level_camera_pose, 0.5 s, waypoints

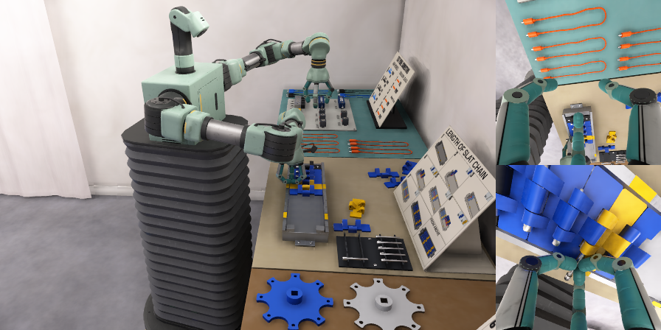R 128 767 1349, 0 100 0, -13 0 -99, 3, tips 0 -11 133, 7 5 133, -7 6 133. L 268 592 1726, -1 100 0, 97 0 25, 71, tips 0 44 146, 38 -22 146, -37 -21 146. Base. Camera 807, -2 45 89, 100 4 0
R532692587500600500487500401003t500500500i500500500m500500500 L567648681499600500597500525071t500500500i500500500m500500500 B500500500

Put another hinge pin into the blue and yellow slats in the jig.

R534692587500600500487500401000t500504498i496497496m504496496 L567648681499600500597500525072
